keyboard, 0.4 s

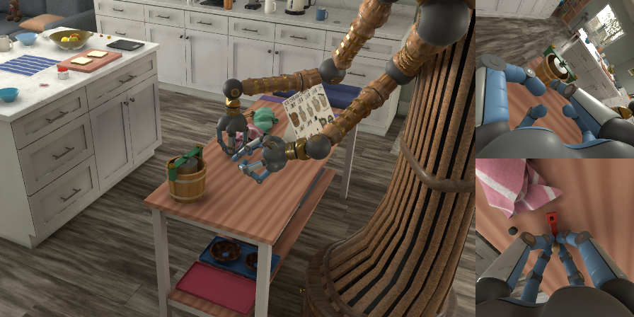R -3 1041 1869, 0 100 0, -11 0 -99, 9, tips 0 -14 179, 17 0 179, 0 15 180, -12 0 179. L 14 853 1477, -92 31 24, -30 -95 8, 15, tips 0 0 178, 34 0 132, 0 -34 132, -34 0 132. Base. Camera 1714, 1 50 87, 100 -2 0

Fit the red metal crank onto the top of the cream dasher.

R> r11 x9 thumb 0 3 -2 index -6 0 -4 middle 1 -5 -4 ring 6 0 -4 L> x1
